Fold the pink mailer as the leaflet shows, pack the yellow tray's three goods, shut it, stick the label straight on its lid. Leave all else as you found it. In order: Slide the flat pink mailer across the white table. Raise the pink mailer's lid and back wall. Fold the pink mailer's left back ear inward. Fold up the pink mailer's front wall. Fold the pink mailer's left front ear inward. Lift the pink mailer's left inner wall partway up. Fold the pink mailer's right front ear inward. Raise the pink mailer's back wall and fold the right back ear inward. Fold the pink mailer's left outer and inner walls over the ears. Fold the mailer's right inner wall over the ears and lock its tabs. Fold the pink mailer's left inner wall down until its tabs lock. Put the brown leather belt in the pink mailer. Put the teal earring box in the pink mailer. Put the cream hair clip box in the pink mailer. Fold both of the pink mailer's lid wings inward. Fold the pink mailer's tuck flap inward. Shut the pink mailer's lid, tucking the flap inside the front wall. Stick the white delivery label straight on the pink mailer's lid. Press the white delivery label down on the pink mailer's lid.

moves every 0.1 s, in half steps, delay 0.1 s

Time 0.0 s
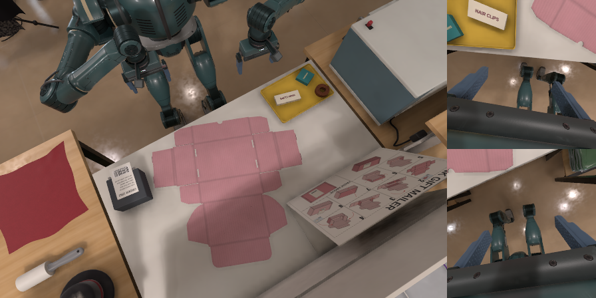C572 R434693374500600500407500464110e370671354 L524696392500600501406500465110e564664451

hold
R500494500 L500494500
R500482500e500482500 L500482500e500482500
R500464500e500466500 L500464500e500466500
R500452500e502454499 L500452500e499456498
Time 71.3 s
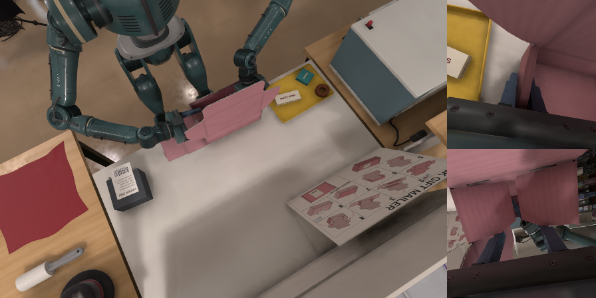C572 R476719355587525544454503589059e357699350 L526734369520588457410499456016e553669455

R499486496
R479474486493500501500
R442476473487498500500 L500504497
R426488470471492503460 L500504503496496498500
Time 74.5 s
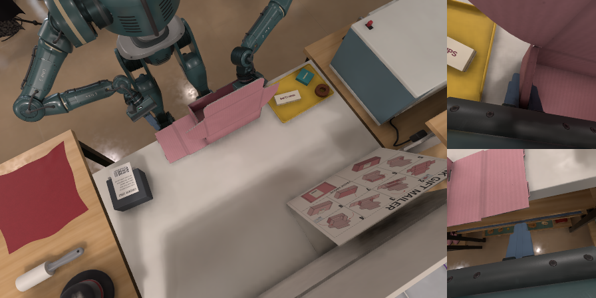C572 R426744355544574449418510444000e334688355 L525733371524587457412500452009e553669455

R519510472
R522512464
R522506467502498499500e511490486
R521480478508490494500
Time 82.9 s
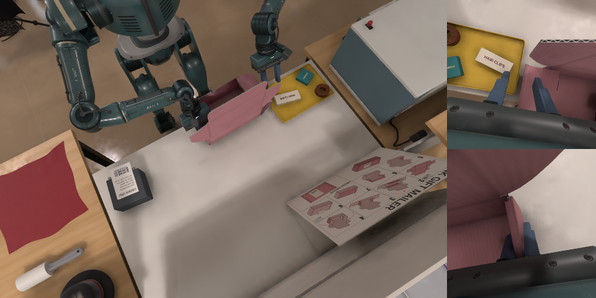C572 R475735341524588460414500449009e393676337 L546708381520591464412500452048e555657474

R502506496 L640540520512500506508
R502506477497502497500 L641540522512500506500
R503504456 L640540520512500506507
R503504443496504498500e492490496 L639540519512500506500e506504467
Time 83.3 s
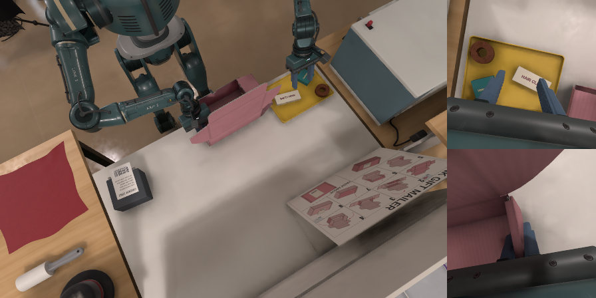C572 R475735338524588460414500449009e392675337 L576716386515595472412500452063e554659475

R505504442 L629538516512500506500
R506504444496502498500 L583524510
R504504445 L528512503503500500500
R503504443496504498500
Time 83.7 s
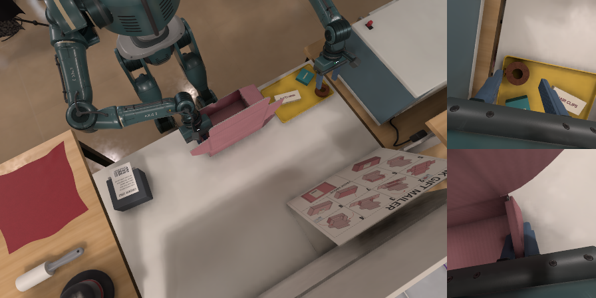C572 R476735327523588459413500451009e391673336 L593721389512597477412499452063e555659469

R504504448
R504504463
L502500499
hold
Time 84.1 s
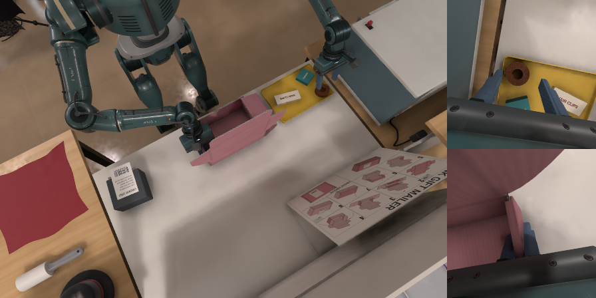C572 R476735320522588459412500452009e391673336 L593721389512597477412500452063e555659469

hold
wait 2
L500502497
hold
hold
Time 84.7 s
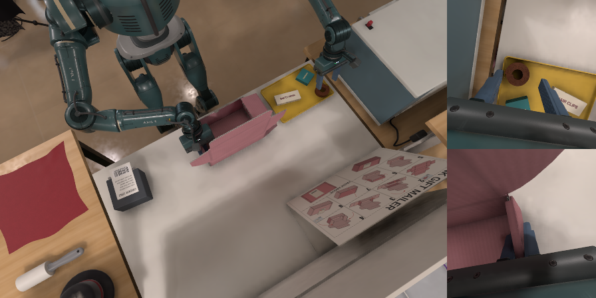C572 R476735320522588459412500452009e391673336 L593721388512597477412500452063e555660468

hold
L470476483491504508500
L441456466479510515503
L419462455474512519500
L414486451475514520503
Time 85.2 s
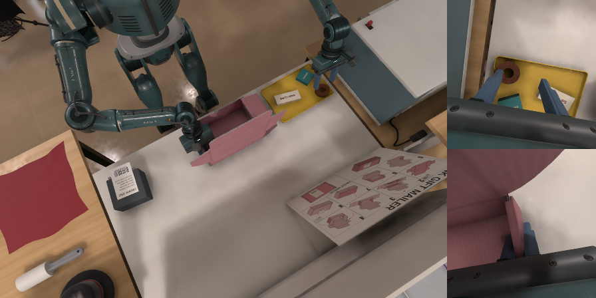C572 R476735320522588459412500452009e391673336 L583715383503594465411487457066e555659471

L409502448474514521500
L407508446472512520503
L407510446474512519500e500506497
L406510445474514519500e499512493
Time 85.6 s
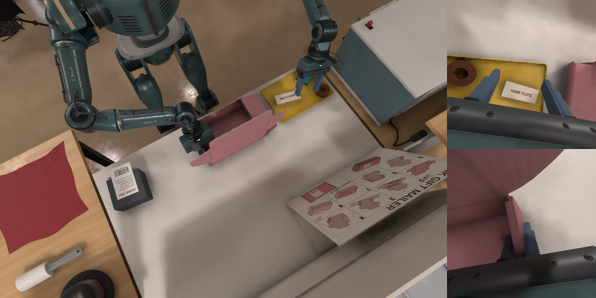C572 R476735320522588459412500452009e391673336 L567715373489586451410470468072e554661472

L408508444472514520500e498520488
L407512446475512520500e499522483
L410516447480512519500
L411520448485512517503
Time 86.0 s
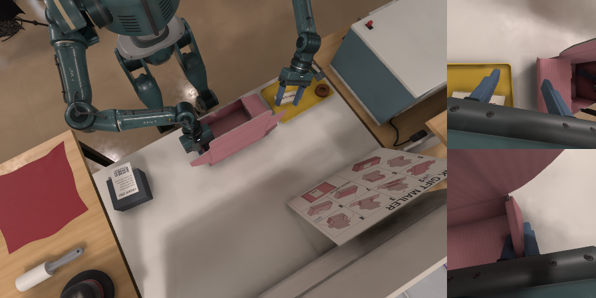C572 R476735320522588459412500452009e391673336 L547718362473574438413453483072e554666468

L423516457492506512500
L437510464498500501500
L445504467508492488500
L448502468514486479492
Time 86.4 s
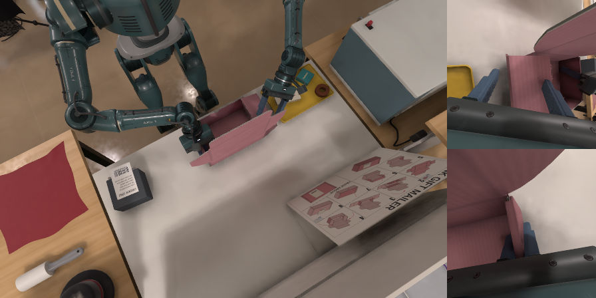C572 R476735320522588459412500452009e391673336 L532721353467570436415449487075e554668460

L458502470517480470500
L470506476519478466491
L479510481519476464500
L489518486519474464500
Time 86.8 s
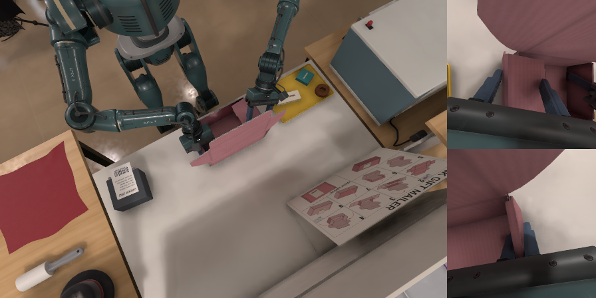C572 R476735320522588459412500452009e391673336 L524721348493582443409471470065e552665447

L497526493519474464500e478494425
L502530496519476466495
L504532499512486480500
L507534502505494493494
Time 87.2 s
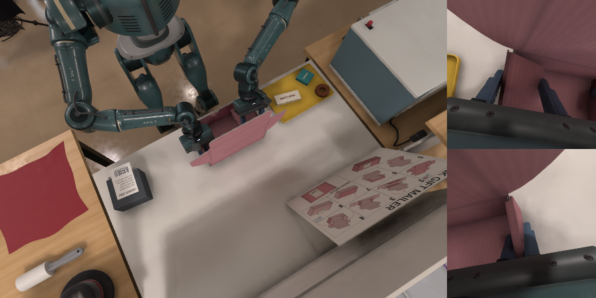C572 R476735320522588459412500452009e391673336 L524727346523586455412499452060e548665434

L509534505
R502504496497500497514 L508530504500500500490
R502500496497500497509 L507520502
R502498496 L505512503500500500490
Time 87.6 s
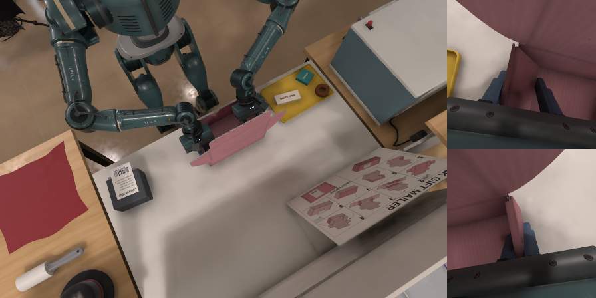C572 R476735320523588459412500452018e391673336 L525732347524586456412500452044e548667435

R500498497 L507508502502500499490
L504508502500500500490
L505506503500500500490
L504506502500500500484
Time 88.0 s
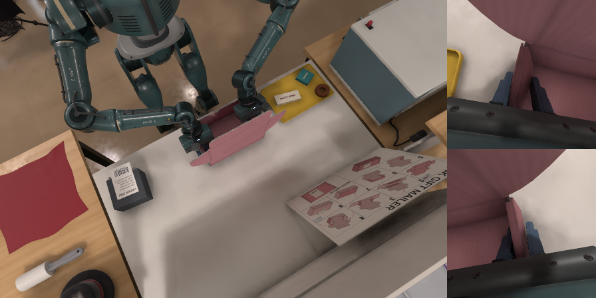C572 R476735320523588458412500452018e391673336 L527733348525586456413500451025e548668435

L505504503
L504502502498502501492
L505502503500500500494
L505502503500500500495
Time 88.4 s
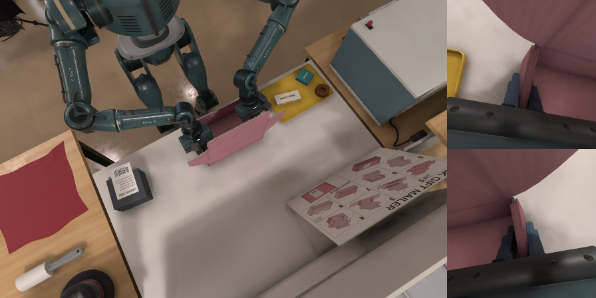C572 R476734320523588458412500452018e391673336 L528733348524587456412500452009e549667436

hold
L504500502
hold
hold
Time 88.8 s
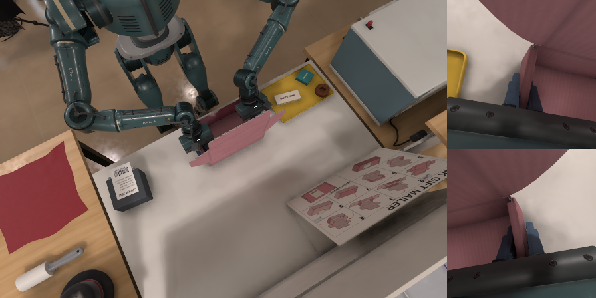C572 R476734320523588458412500452018e391673336 L528733349525587457412501452009e549667437

hold
hold
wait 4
L500508500498500501508
L500518500
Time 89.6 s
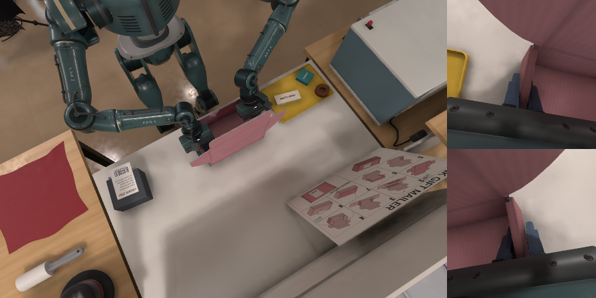C572 R476734320523588458412500452018e391673336 L528733349525586456412501452009e549667437

L500526500
L500534500500500503508
L498542501
L498546501501500502508
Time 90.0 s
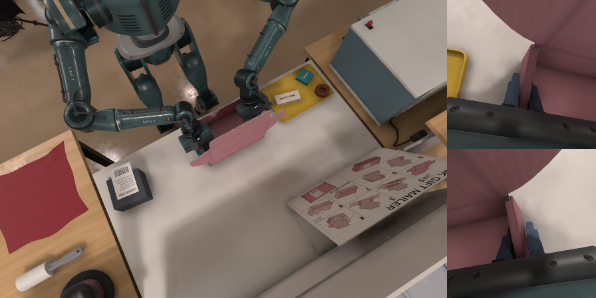C572 R476734320523587458412500452018e391673336 L528734349524587456412500452010e549668437

R503502497 L500546500
L500542500498500501508
L500542500
hold
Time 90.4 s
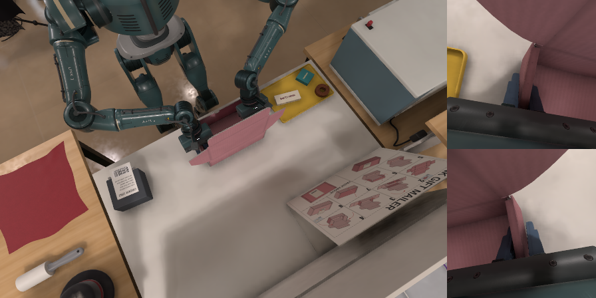C572 R476734320524587458412500452018e391673336 L528734349524587457413500452010e548668437

hold
L502542499497500500490
L502544499497500500515
L502544499497500500506
hold
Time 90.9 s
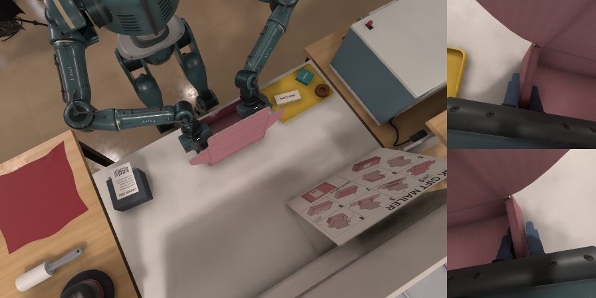C572 R476734320524587458412500452018e391673336 L528734349523587457412500452016e548669437

hold
L504542499496500495500
hold
L504540499496500495505
L504528499e499506498
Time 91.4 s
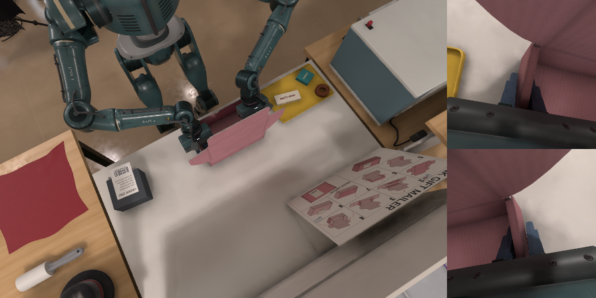C572 R476734320524587458412500452018e391673336 L528734349522588457412499452016e548669437

L504514499496500495510
L504498499
L504488499
L503486497
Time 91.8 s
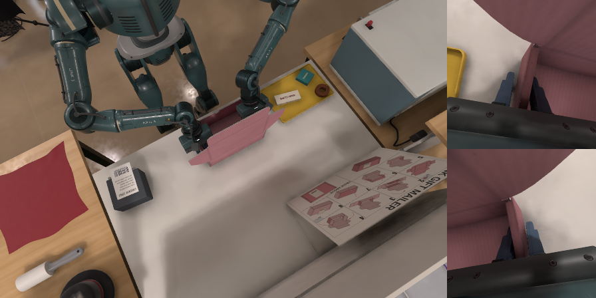C572 R476734320523588458412500452018e391673336 L528733349523587457412499452026e549667437

hold
hold
hold
R500502500500500500514 L500498503499500498506
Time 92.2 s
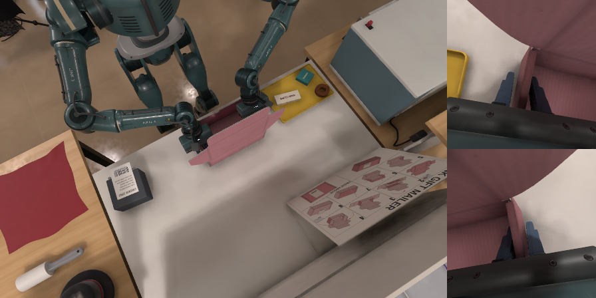C572 R476734320523588458412500452018e391673336 L528732349524587456412500452026e549667437

R500500500 L498486504
R498496501 L498452504
R498486504e500486497 L498416501
R495452509e497470493 L500396500
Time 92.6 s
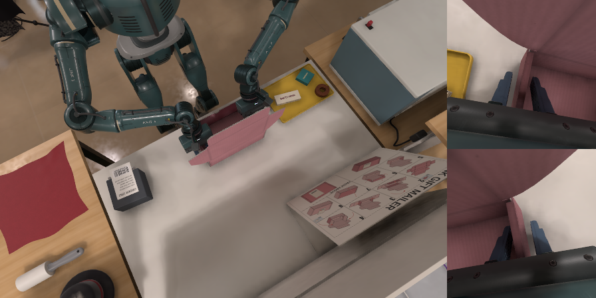C572 R476732320523588458412500452032e390672336 L528720349524586455412500452032e550663439

R493418511e494456489 L507398505501498502500
R493400513 L537420529505486503500
R489402512500496500500 L571446556508472506497e517468553
R473428504499476498500 L596484567508464509500e517484566
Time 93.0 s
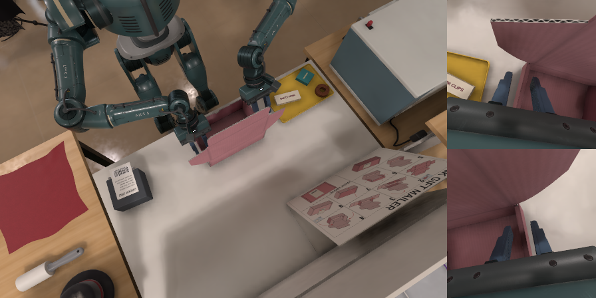C572 R474712323525587458414501449032e388663334 L538705357527589462419499441029e553655445

R452456495496454495500 L604514565508464509500e513502564
R441474488495442491500 L606534561509464511500e510506556
R441474488497438490500 L608538559509464511495
R443474490497438490500 L609538558508464509500
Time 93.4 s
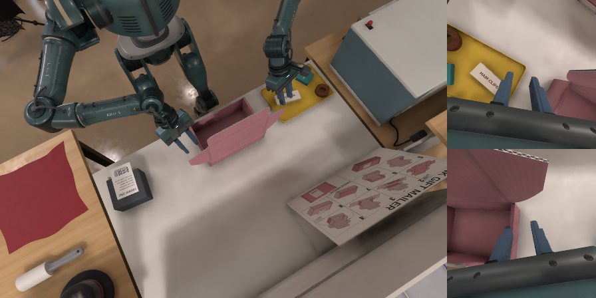C572 R464706321543585468437503422032e366660333 L557710368528592472435497424024e555655457

R446472487495438491500 L612540561509464508500
R459470482495440491500 L610538560509464508500
R475466476495438491503 L610540560508464509496
R496462470495438491500 L610540560508464509500
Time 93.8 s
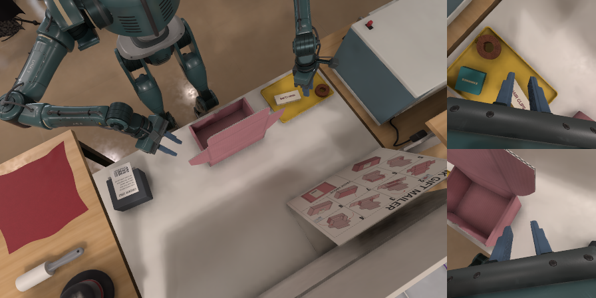C572 R455700317559580489476504403032e350659337 L580718381527595485457498410020e555658463

R512460464495438491505 L601536557508466509500e501504494
R522458461495438491500 L563522536504478505500
R526456459495438491500 L526508513
R524458460495438491500 L501502502502500499500
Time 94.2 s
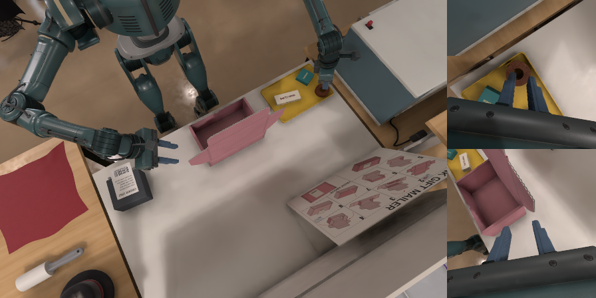C572 R458691309563576514520501402037e358660335 L594723389525597492473499404020e555659463

R524460463495442491500
R517474476497462493500
R508490491497486497503
hold
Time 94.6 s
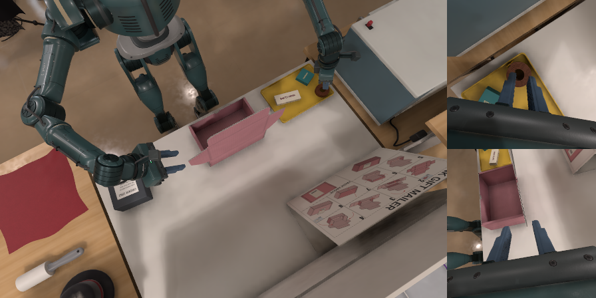C572 R462685304561573530547498412040e371659333 L594723389525597493472500404020e555659462

hold
hold
hold
L504512499500500500504
L510524500
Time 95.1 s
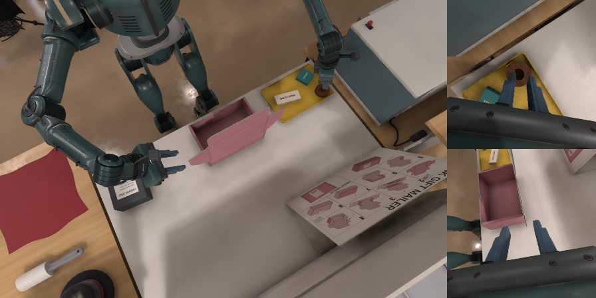C572 R462685304561574529546497411040e371659333 L594724389525597493472500404024e555659462

L513532500
R500500500 L513530500
L508526501
L503518500
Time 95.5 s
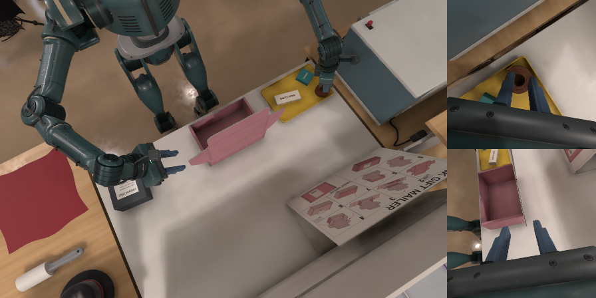C572 R462685304561574529546497411040e371659333 L597730389525597493472500404024e555661460

L500516500
L500514500
L500510500
hold
